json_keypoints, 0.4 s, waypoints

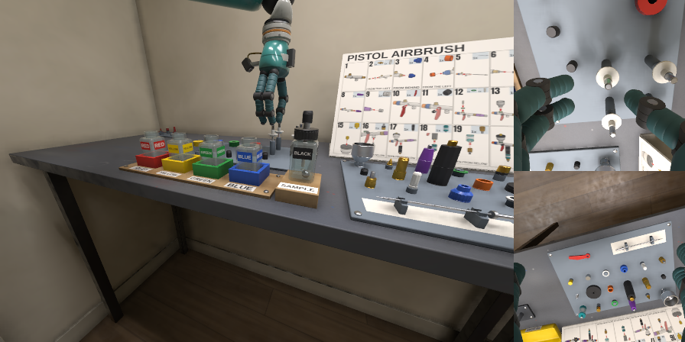R 353 -119 259, 0 0 -100, 0 100 0, 126, tips 0 -75 146, 12 74 147, -12 74 147. L 548 262 101, -1 -1 -100, 100 5 -2, 43, tips 0 31 146, 12 -30 147, -12 -30 147. Base. Head 34 20. Camera 169 52 122, 77 53 -35, 56 -83 0
{"right": {"points": [352.6, -119.0, 379.4, 352.6, -192.0, 259.4, 352.6, -45.9, 259.4], "thumb": [0.0, -74.9, 145.6], "index": [11.5, 73.6, 146.7], "middle": [-11.5, 73.6, 146.7]}, "left": {"points": [550.0, 263.0, 221.5, 579.7, 263.9, 101.0, 516.7, 260.5, 102.0], "thumb": [0.0, 30.6, 145.6], "index": [11.5, -29.7, 146.5], "middle": [-11.5, -29.6, 147.0]}, "base": [0.0, 0.0, 0.000], "head": [0.599, 0.353]}

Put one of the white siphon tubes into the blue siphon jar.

{"right": {"points": [352.3, -118.9, 379.5, 352.3, -191.9, 259.5, 352.3, -45.8, 259.6]}, "left": {"points": [558.7, 265.9, 213.5, 590.0, 266.7, 93.4, 526.5, 264.1, 93.6], "thumb": [0.0, 30.7, 145.6], "index": [11.5, -29.9, 146.5], "middle": [-11.5, -29.4, 147.1]}, "base": [-0.2, -0.1, 0.000]}
